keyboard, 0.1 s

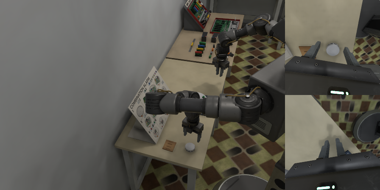R 453 1120 1485, 0 100 0, 61 0 -80, 22. L 183 1163 961, 0 100 0, 79 0 -62, 76. Base. Camera 1227, -6 65 76, 100 9 0

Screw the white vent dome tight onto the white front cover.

L> a3 f4 s7
